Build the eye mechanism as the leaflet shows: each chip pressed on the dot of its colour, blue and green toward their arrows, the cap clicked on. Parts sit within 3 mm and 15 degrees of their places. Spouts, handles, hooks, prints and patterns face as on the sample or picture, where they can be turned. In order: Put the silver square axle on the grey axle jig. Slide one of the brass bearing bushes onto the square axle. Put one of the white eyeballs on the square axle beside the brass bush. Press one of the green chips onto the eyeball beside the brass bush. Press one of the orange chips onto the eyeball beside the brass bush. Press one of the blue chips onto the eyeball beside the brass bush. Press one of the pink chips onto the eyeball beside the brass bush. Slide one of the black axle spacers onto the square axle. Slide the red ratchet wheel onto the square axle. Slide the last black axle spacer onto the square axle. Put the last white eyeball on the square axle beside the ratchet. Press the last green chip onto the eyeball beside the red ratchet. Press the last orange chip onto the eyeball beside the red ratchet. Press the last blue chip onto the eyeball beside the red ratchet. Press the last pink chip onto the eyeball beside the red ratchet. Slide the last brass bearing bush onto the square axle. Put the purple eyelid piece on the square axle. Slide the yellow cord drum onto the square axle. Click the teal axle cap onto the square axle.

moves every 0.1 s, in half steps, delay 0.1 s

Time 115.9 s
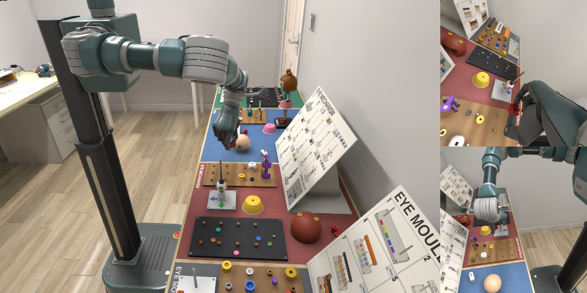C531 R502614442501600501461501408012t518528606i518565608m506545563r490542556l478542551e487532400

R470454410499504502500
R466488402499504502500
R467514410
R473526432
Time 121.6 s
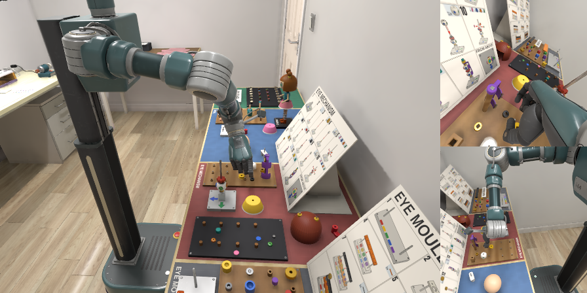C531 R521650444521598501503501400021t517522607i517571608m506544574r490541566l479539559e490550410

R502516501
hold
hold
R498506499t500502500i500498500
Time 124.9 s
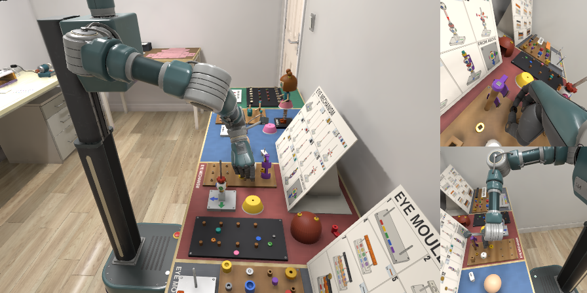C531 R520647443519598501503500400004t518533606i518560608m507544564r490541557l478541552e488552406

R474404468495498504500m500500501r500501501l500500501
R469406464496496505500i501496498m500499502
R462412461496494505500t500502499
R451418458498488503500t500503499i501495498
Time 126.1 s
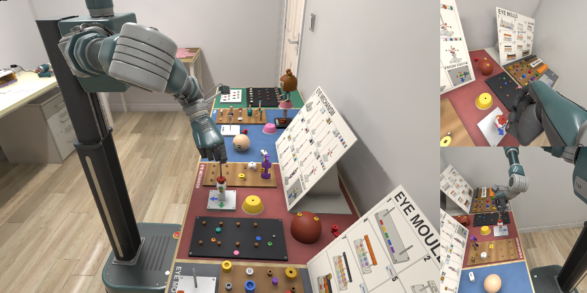C531 R495615419519598508535501407004t518533606i518560608m507545563r490543556l478542551e464528369

R499500502t500501500i500497499m500500501r500500501l500499501
Rm500499503r500499502l501499502
R497500500500498500500r500499503l501499503
R499502502500484500500t500501499m500499503e476520479
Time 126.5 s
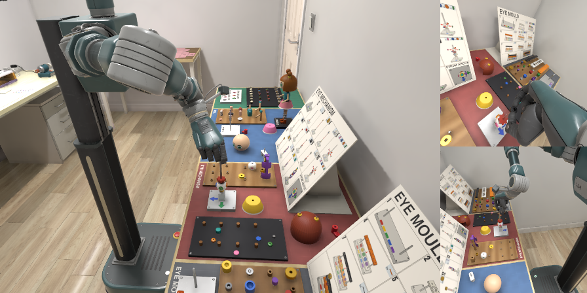C531 R495615419519598508537501407004t518533607i518560608m507544566r490542559l479541553e464528369

R499504502498470499500e459530464
R497508500500476497500e463532470
R497508500i501497498e479522484
R500508503e490514490
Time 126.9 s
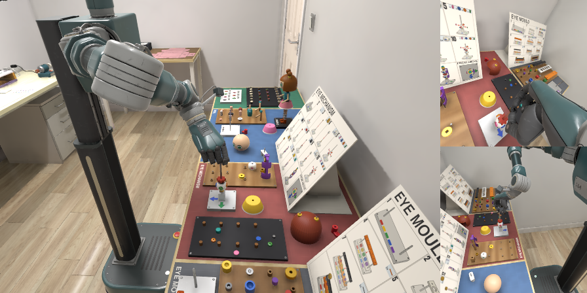C531 R495616418518598511549500413004t518533606i518560608m507543567r490542559l479541554e458534364

R500506503
hold
R498502503
R498500503
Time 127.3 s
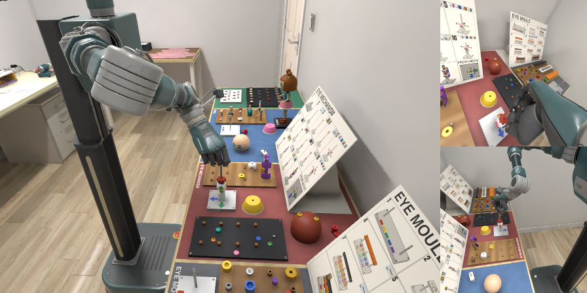C531 R495617419518598511549500413004t518533606i519560608m507544567r490542559l479541554e458535364

hold
R499502502
R498520503502500497500
R496540502506500492500
R496556502507500488500
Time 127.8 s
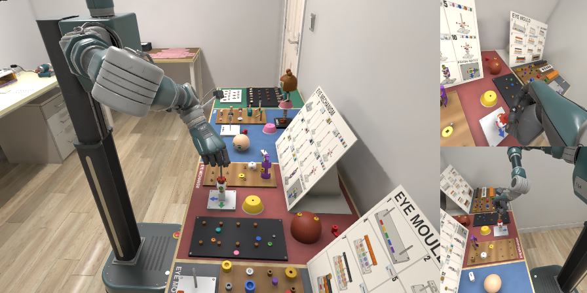C531 R495620419520597512549501413004t518533606i519560608m507544567r490542559l479541554e458538364

R497560500507500488500e491546496
R498550503504500491500e488548496
R498536503e491534496
R499518502
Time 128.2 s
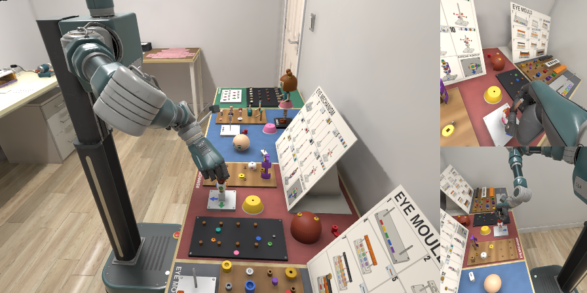C531 R495632419527595516549501413004t518533606i519560608m507544567r490542559l479541554e457547364

hold
R499500502t500502499
hold
Rt500501499
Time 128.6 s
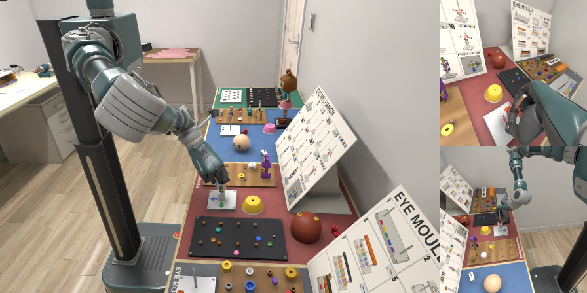C531 R495633419527595516549501413004t518533606i519560608m507544567r490542559l479541554e457547364

Rt500501500i500499500
R496500502t500499500i500501500
Rt500498500
Rt500497501i500502500
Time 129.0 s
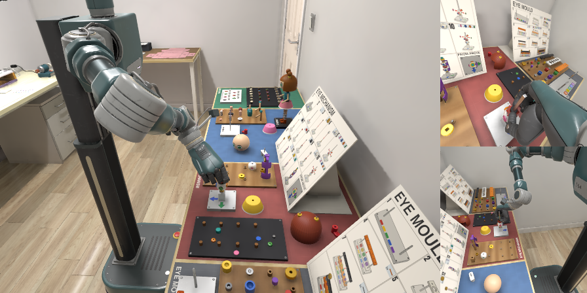C531 R495633419527595516549501413005t518532606i518561608m507544567r490542559l479541554e457547364

Rt500497500i500503500
Rt500495500i500505500
Ri499504500
Rt499497500i499503500
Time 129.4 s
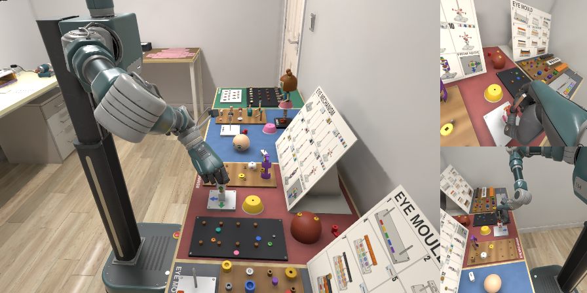C531 R495633419527595516549501413012t518527606i518565608m507544567r490542559l479541554e457547364

R499498502t499500500
Rt500499500i500503500m500500503r500499503l500500502
R486496495t499495500i499506500m500500505r500498503
R473494490500502500500m500500505r500498503
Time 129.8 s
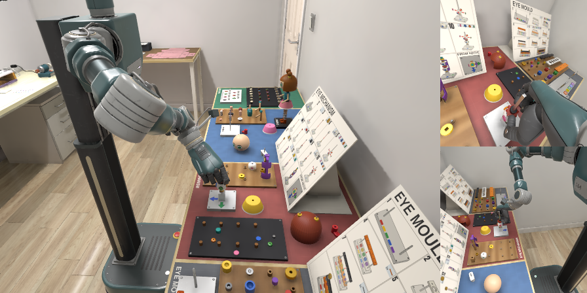C531 R494633418527595516549501413016t517525606i517569608m507543570r490541562l479541555e456547363

R465488494500514500500m500500504r500499503l500500502
R468484506499526502500
R476474532499534502500r500500502
R484466555499540502500l500499501
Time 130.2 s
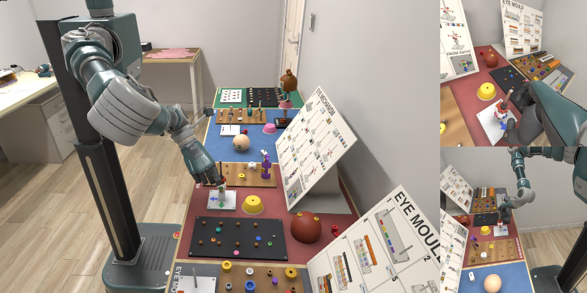C531 R488629419528595512535501406021t516521606i517572608m507543574r490540565l478541557e458549365

R494462578499540502500r500501501e594514585
R508466593499540504500l500499501e608492609
R532476601499536504500e606470625
R550492600499532504500l501500501e590460627
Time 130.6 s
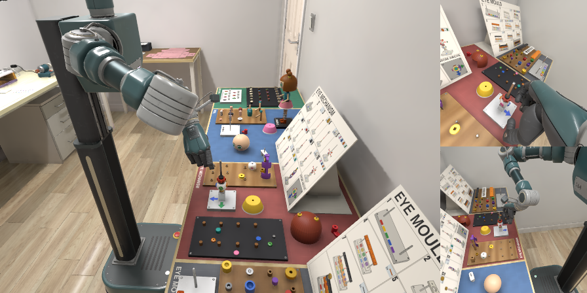C531 R490623436528596503507501400021t516521606i517572608m507543574r490540566l478540558e479549386

R566512589501526506500l501500501e568458619
R577526578501520506500e547476600
R583540562501514506500
R585550554501510506500
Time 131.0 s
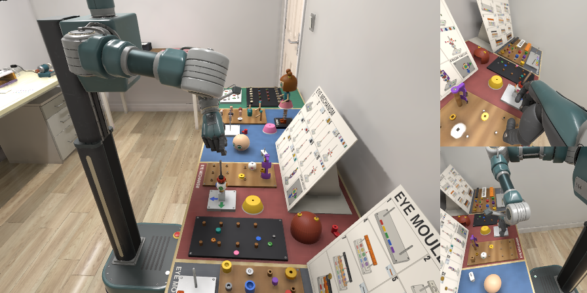C531 R505628453524597498491501400021t516521606i517572608m507543574r490541566l479540559e490545408

R582562544502508504500
R578566539500506503500e504554558
R560566527500502503500e498556546
R538558516500500503500
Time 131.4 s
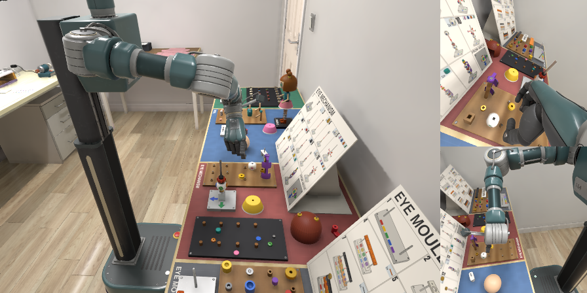C531 R521641461521598498486501401021t516521606i517572608m507543574r490541566l479540559e491555420

R516538505
hold
hold
R499498502500500500500
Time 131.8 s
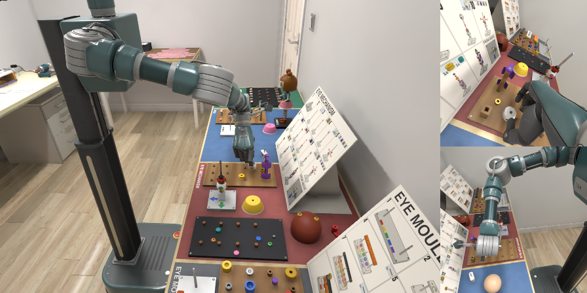C531 R523646462520598498486501401021t516521606i517572608m507543574r490541566l479540559e491558423

R499500502
R499500502
R497504500
R497510500
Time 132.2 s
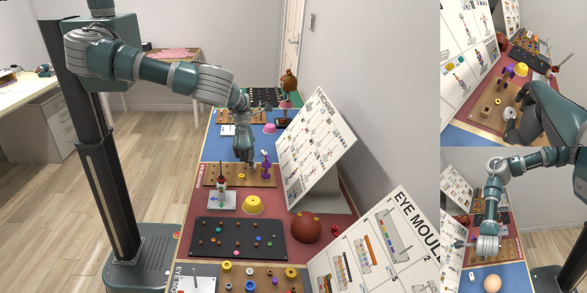C531 R523646461520598498486501401021t516521606i517572608m507543574r490541566l479540559e491559423

R497518500
R499522502
R499524502
R499522502
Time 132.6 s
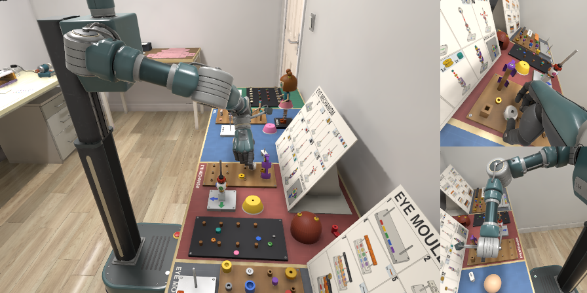C531 R523650461520598498486501401021t516521606i517572608m507543574r490541566l479540559e490561424

R498516503
R498510503
hold
hold
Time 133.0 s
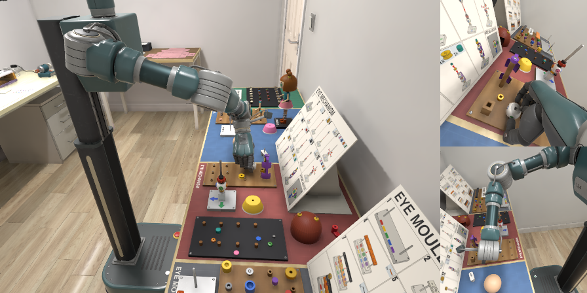C531 R523654461520598498486501401021t516521606i517572608m507543574r490541566l479540559e490563425

R499500502
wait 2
Rt501503500i501497500
Rt501505500i501495500
hold
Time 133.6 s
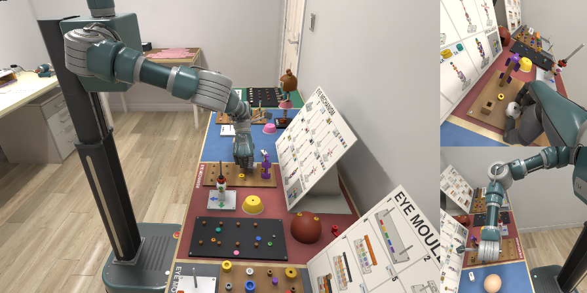C531 R523654461520598498486501401019t517523606i517571608m507543574r490541566l479540559e490563425

Ri500495500
Rt500502500i500495500
Rt500499500i500499500
Ri500499499
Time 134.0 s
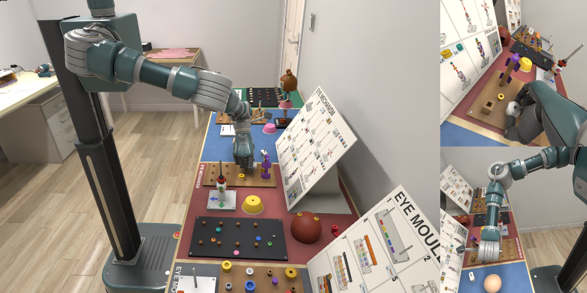C531 R523654461520598498486501401014t517526606i517566608m507543574r490541566l479540559e490563425

Rt500503499i501497498m500500497r500500497l500500498
Rt500505498i501495497
Ri501496498m500500497r500500497l500500497
Rt501506498i501493498m500500497r500500497
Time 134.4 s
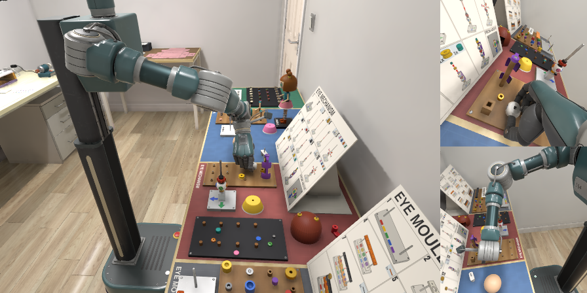C531 R523654461520598498486501401013t517527606i518565607m507543571r490540563l479540557e490563425

Rm500500497r500500497l501501498
Rm500500497r500500497l501501498
R497498500500502500500t500505498m500500497r500500497l500501498
R497492500500508500500
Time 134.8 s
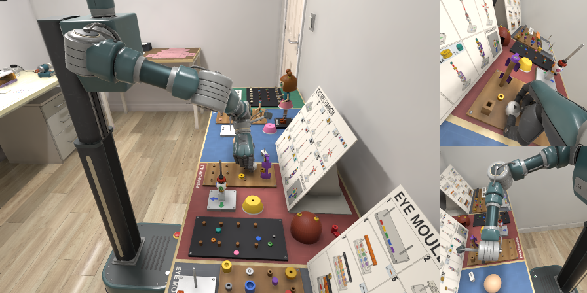C531 R523654461520598498486501401012t518527606i518565608m507543568r490540560l479541554e490563425

R497486500500516500500m500500497r500501497l500500498
R497484500500526500500
R495486496500534500500m500501498l500501498
R495486494499538502500
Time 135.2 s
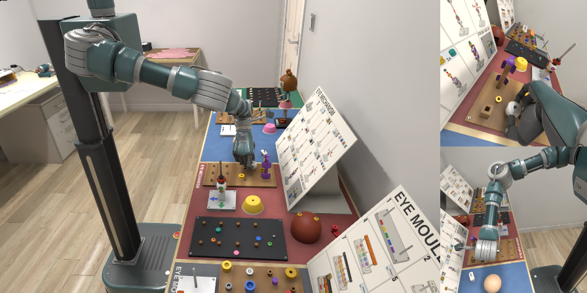C531 R523651461519598495469501405012t518527606i518566608m507544564r491541557l479541552e490563425

R492484491499540502500m500501499r499501499
R488482489500540500500
R488482486498538499500
R488480483498538499500
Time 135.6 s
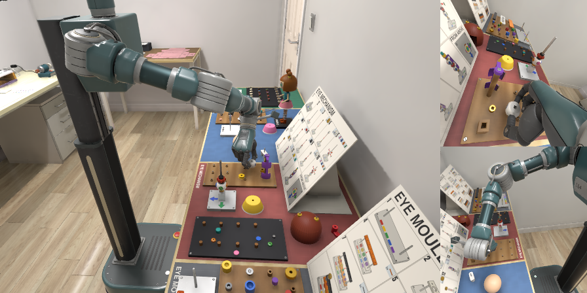C531 R521648458517598489443500418013t518527606i518566608m507545563r490542556l478542551e489564424

R486478482500538500500
R486476479500540500500
R486476479499540502500
R484474481499538502500
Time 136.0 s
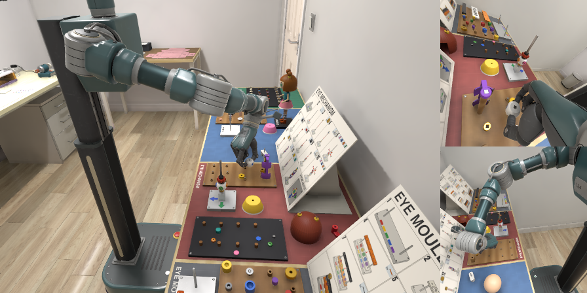C531 R518643453512598485422500437013t518527606i518566608m507545563r490542556l478542551e489563419

R483474480500538500500e499486472
R484474478500538500500e503468472
R484472478500540500500e505464474
R483472480500538500500e498472466
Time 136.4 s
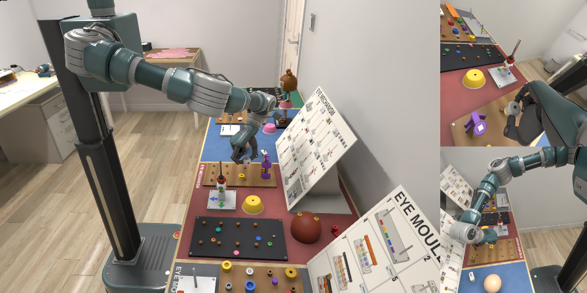C531 R515638448507598482408500461013t518527606i518566608m507545563r490542556l478542551e489558412

R482472477499538502500
R482472477499540502500
R483472480500540500500
R483472480500538500500
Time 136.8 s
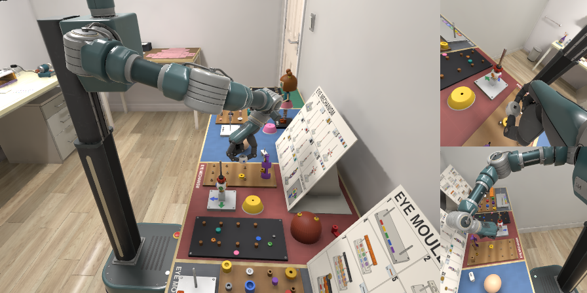C531 R511632443502598480401499488013t518527606i518566608m507545563r490542556l478542551e486555403

R484472478500538500500
R484472478500538500500
R484474478500538500500
R483474480499540502500
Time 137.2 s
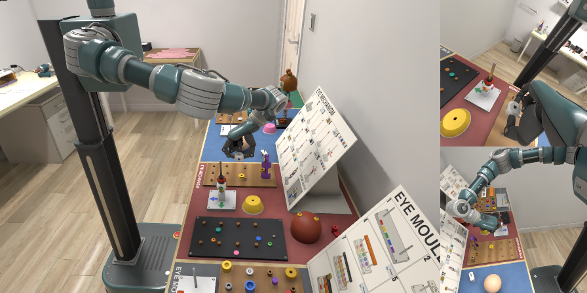C531 R508626438496598480401499516013t518527606i518566608m507545563r490542556l478542551e482553393

R483476480499540502500
R483476480498538499500
R484476478498538499500
R484476478500538500500t499505498r500501500
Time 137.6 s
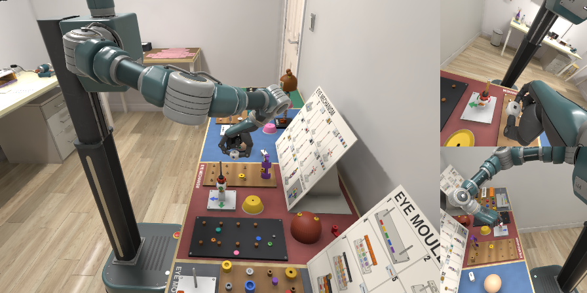C531 R505621434490598481410499543013t518527606i518566608m507545563r490542556l478542551e476551384

R483480480500540500500
R483480480500540500500
R484482481500538500500
R484482481500538500500
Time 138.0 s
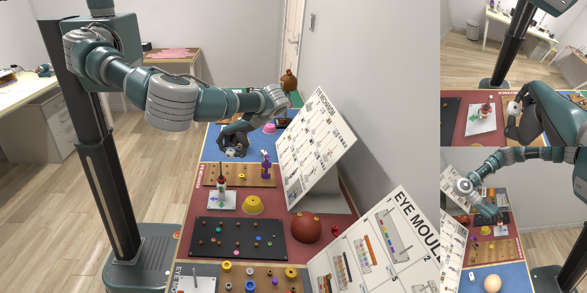C531 R502618429486598485423499564013t517527606i518566608m507545563r490543556l478542551e469550374

R484484481500538500500
R484484481500540500500
R486488482500538500500
R486488482500538500500
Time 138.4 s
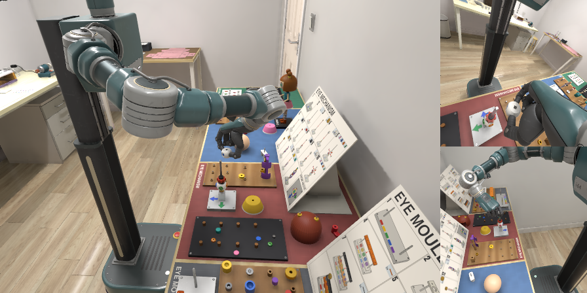C531 R499614425482598489445499583013t517527606i518566608m507545563r490543556l478542551e460548366

R488490483500538500500
R486492485500540500500
R488494486500540500500
R490494487498538499500
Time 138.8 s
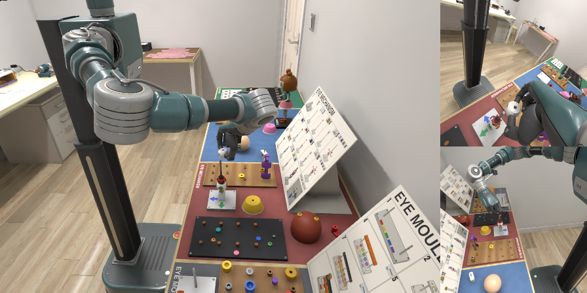C531 R497613422480598495470499595013t517527606i518566608m507545563r490543556l478542551e450547359

R490496490498538499500
R492500491500538500500
R493502492500536500500
R495502496501530498500
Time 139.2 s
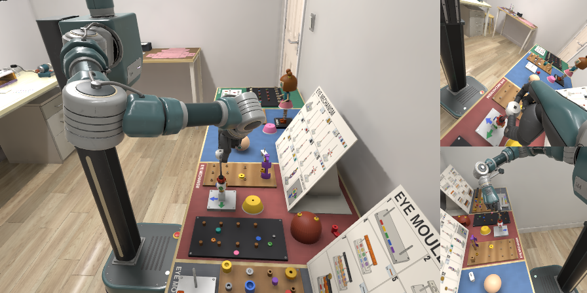C531 R495612419479598500497499600013t517527606i518566608m507545563r490543556l478542551e441546355

R497502500501522498500
hold
hold
hold
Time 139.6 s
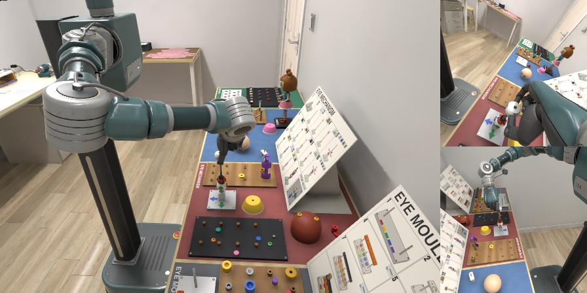C531 R495613419480598503510499599013t517527606i518566608m507545563r490543556l478542551e438545354

R499500502498502499500
R499504502498504499500
R498506503
R498508503500502500500
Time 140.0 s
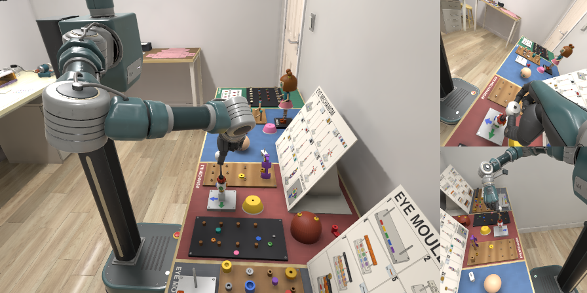C531 R495613419480598503512499599013t517527606i518566608m507545563r490543556l478542551e437546354

R499506502
R499506502
R498506503
hold
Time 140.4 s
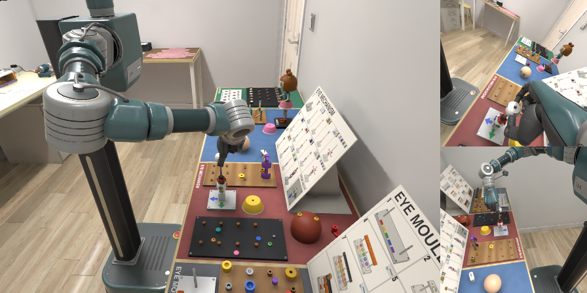C531 R495615419480598503512499599013t517527606i518566608m507545563r490543556l478542551e438546354

hold
hold
R497516500499500502500
R497536500
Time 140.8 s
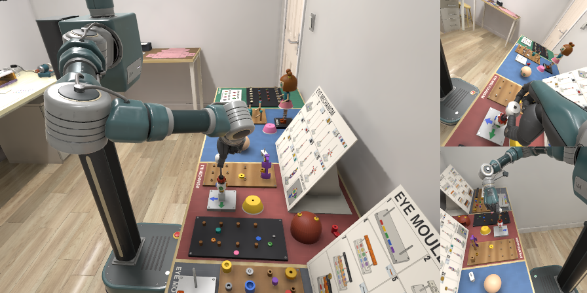C531 R495616419480598503512499599013t517527606i518566608m507545563r490543556l478542551e438546354

R499550502499500504500
R500552503499500504500
R498544503500500503500
R498530503
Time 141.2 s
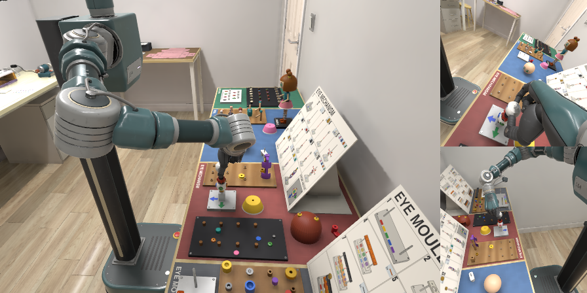C531 R495626419477597503512500599013t517527606i518566608m507545563r490543556l478542551e441550356

R497514500500500500500
hold
R498500503
hold
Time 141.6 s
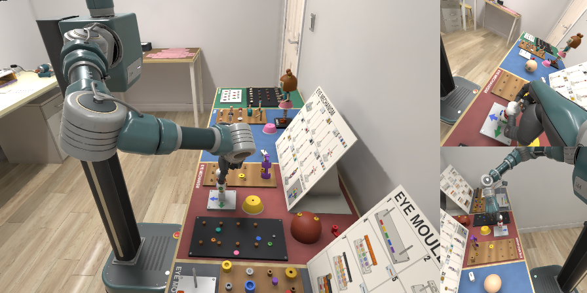C531 R495629419476597503512500599013t517527606i518566608m507545563r490543556l478542551e441551356

hold
hold
R499498502t500502499i501496499
R502498501t501500500i500499500
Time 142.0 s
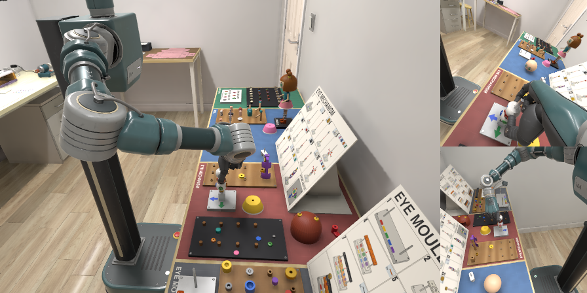C531 R495629419476597503512500599013t517527606i518566608m507545563r490543556l478542551e441551356

Rt500499500i500501500
Rt500498500i500502500
Rt499497500i500502499
Rt499497500i499503499
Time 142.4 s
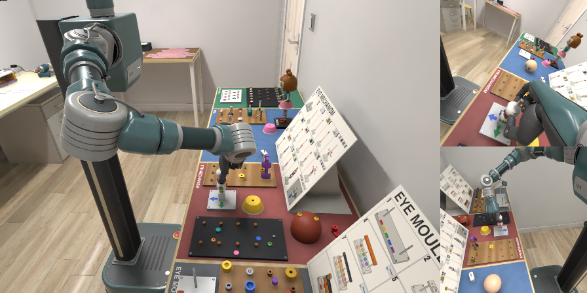C531 R496629419476597503512500599017t517525607i518568608m507545563r490543556l478542551e442551356

Rt499495500i499505500m500499504r500499502l500498502
Rt500497500i499504500m500499507r500498506l500499503
Rm500499507r500499505l501498506
R512498501m500500506r500499503
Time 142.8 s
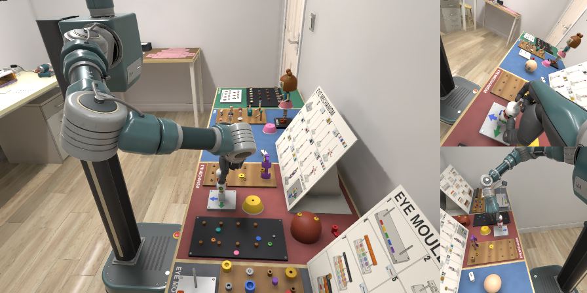C531 R496629419476597503512500599022t517521607i517572608m507543570r490541561l478540555e442551356

R530496497m500500504r500500502l500500503
R552496484501498496500r500500502l500500502
R567498468500496490500r500500502
R572502447499494484500m500500501r500500502
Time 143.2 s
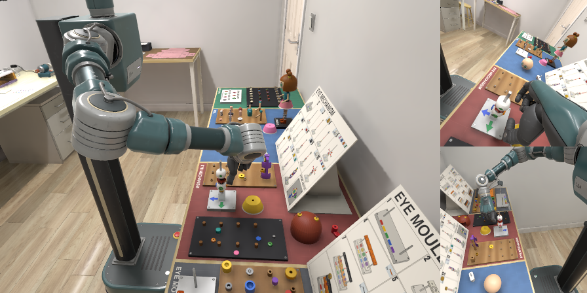C531 R508629414481598503510499599022t517521607i517573608m507543573r490541564l478539559e447552359

R567506430497494480500r500500502l501500501
R557514418497492478500
R546522412498490476500r500499501
R536534409499490474500
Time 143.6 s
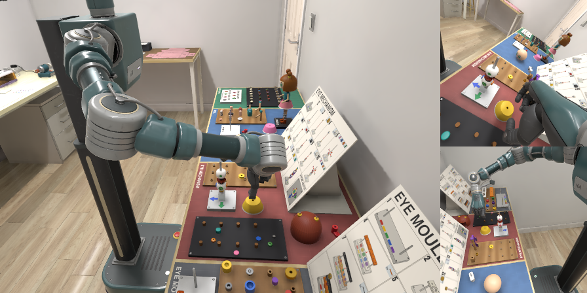C531 R520633396496600501504499600022t517521607i517573608m507543574r490540566l479539559e449555361

R530546410499492474500
R524558415498492476500
R520562423497492480500
R514558438496494485500
